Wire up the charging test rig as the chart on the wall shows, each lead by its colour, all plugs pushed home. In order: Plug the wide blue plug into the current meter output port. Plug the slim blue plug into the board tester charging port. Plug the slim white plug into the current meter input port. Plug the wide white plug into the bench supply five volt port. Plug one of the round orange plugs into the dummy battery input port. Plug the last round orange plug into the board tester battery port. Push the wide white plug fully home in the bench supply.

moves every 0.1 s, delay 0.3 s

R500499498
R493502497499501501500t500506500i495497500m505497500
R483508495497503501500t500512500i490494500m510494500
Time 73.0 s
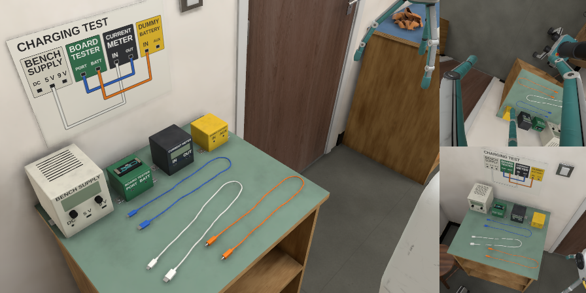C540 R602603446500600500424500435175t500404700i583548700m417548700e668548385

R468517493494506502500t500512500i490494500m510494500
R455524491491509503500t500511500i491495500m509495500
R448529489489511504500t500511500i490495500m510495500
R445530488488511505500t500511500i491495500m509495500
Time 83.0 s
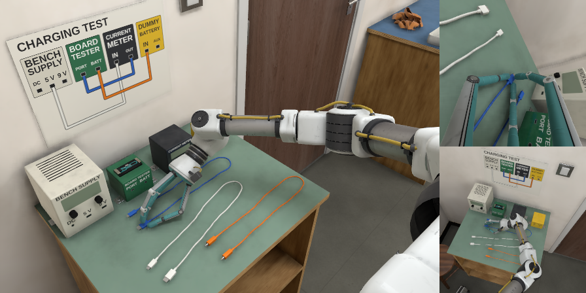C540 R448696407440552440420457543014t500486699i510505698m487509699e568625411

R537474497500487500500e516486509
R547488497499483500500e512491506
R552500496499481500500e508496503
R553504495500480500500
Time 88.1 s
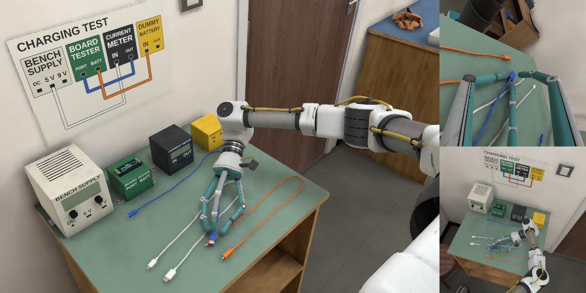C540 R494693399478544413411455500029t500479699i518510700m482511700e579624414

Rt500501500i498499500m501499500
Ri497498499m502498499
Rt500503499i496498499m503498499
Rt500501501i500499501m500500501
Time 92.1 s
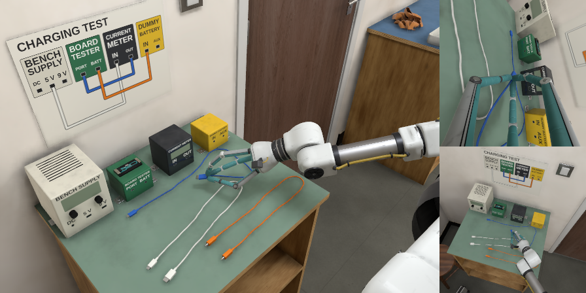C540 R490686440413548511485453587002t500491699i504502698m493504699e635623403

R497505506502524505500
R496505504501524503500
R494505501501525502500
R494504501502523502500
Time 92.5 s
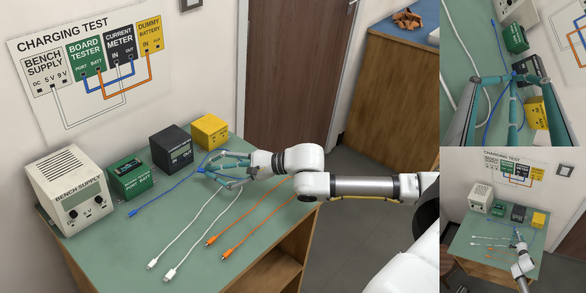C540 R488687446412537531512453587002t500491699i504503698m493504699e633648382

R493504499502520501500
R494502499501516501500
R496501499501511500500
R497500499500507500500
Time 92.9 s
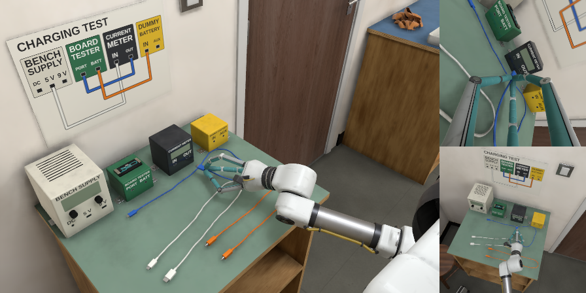C540 R488689449424534555537453580002t500491699i504503698m493504699e616670355

R498499499501504500500
hold
hold
R500498500
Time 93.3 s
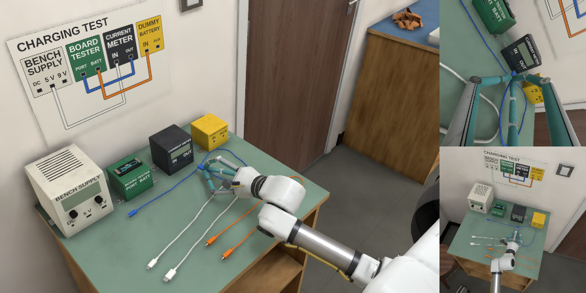C540 R487690450433533567549452573002t500491699i504503698m493504699e602676341

hold
hold
hold
R492500507501501505500
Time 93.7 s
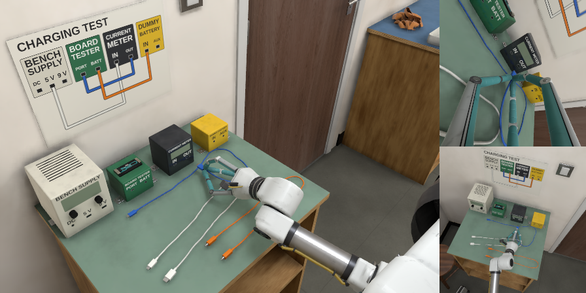C540 R487690450434533568551452572002t500491699i504503698m493504699e600676339

R485501514502501509500
R482501516502501508500
R485500514
R489498510
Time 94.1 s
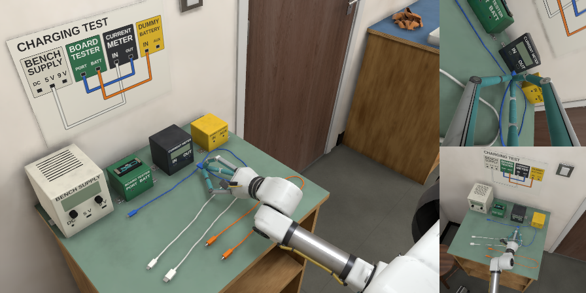C540 R486690452434530569553453571002t500491699i504503698m493504699e599677339

R493499507
R495499505
R497501504
R498500503
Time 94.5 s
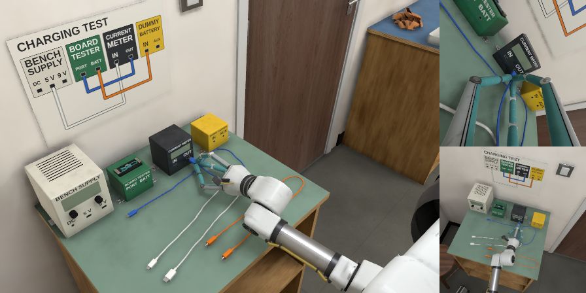C540 R480690457433526569555455570002t500491699i504503698m493504699e590677339

hold
hold
hold
R499497499
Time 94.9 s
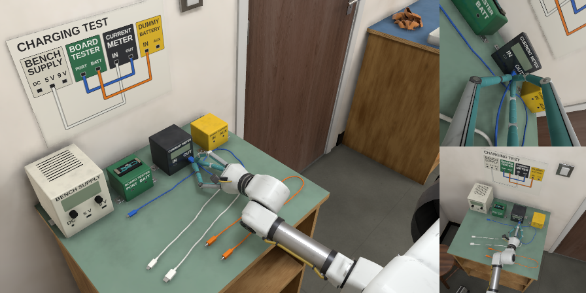C540 R479691458433526569555455570002t500491699i504503698m493504699e589677341

R498497499
R497497500
R496497502
R495497504
R494496504
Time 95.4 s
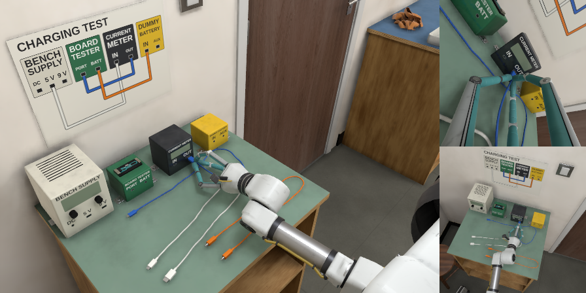C540 R479690458433526569555455570002t500491699i504503698m493504699e589677341

R493497505
R493497505
R494498505
hold
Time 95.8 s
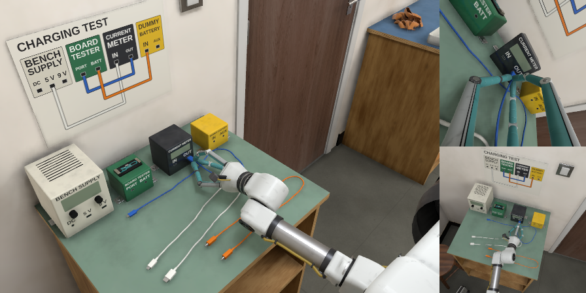C540 R479690459433526569555455570002t500491698i504502698m493504698e588677342

R496498502501500501500
hold
hold
R498497501
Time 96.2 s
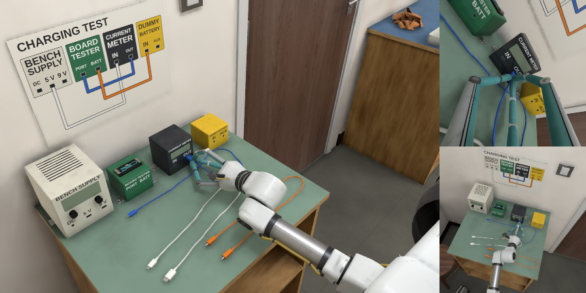C540 R478690460433526569555455570002t500491698i504502698m493504698e587676343

R499497499t500500501i502502500m500500501
R500497498t500493501i509506501m494504501
R501498497t500489501i514508502m489507502
R503499496t500490500i512507501m489507501
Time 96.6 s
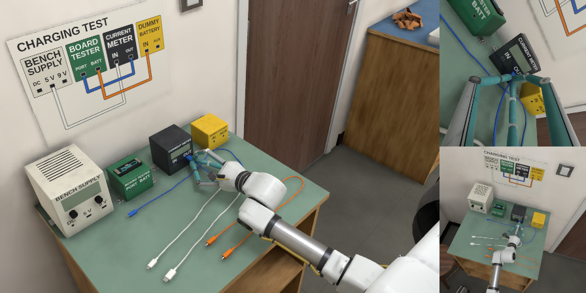C540 R478690460433526569556455570002t500491699i504502698m493504698e587676342

R505498494m494503501
R509496490i502501500m498501500
R512493486500499500500e521500496
R515486482500496499500e536498505
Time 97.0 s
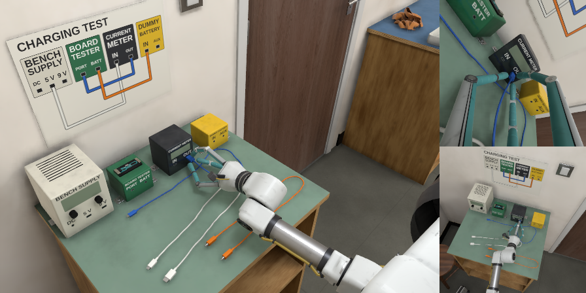C540 R478689459433525570556455570027t500480700i517510699m483510700e587677342

R516479481500493499500e550493518
R511476478501487500500e561486533
R504479476502481500500e566478545
R495486476502478502500e559473552
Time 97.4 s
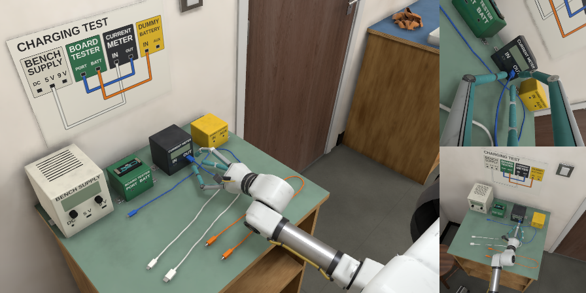C540 R482687455432525569554455571030t500479699i519511699m481511700e594677341

R487493478502477503500
R481498481502477504500
R479499483503476504500
R478500483503476504500
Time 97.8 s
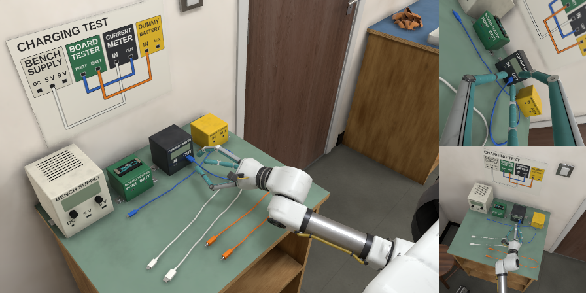C540 R483680447420524555540454579031t500479699i519511699m481511700e615671354

R479500483503477504500
R479501484503477504500
R479501484503477504500
R478500485503477502500
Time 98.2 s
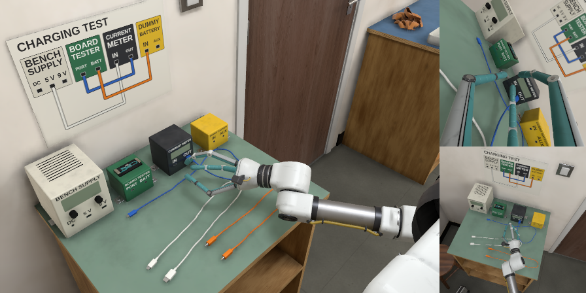C540 R475679438406518530519453586031t500479699i519511699m481511700e623659374

R478499485502477500500
R478498485503478496500
R479497485503479491500
R482496487504481486500
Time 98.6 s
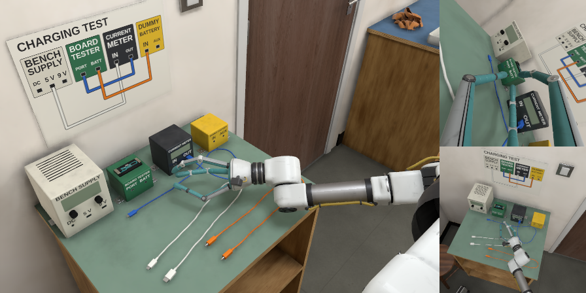C540 R467680431401512504497450587031t500479699i519511699m481511700e619645394

R484495489504484483500
R485496489504486481500
R483498489504487481500
R476506491504488481500
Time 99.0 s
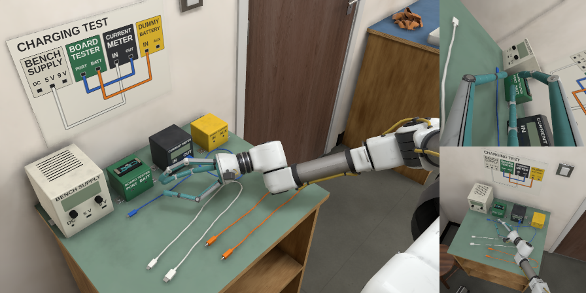C540 R459680424404521480472448581031t500479699i519511699m481511700e608629410

R470515492504489483500
R468522494503492488500
R473523496502496493500
R483516497
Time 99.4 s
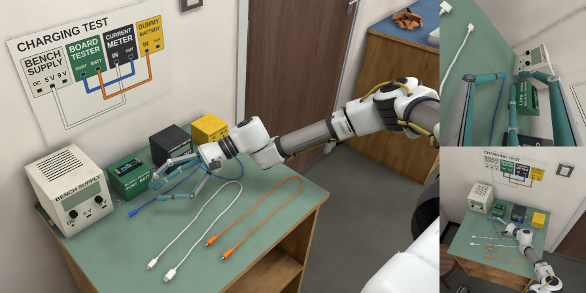C540 R454681420416542467448453572031t500479699i519511699m481511700e593612419

R492508498
hold
hold
hold
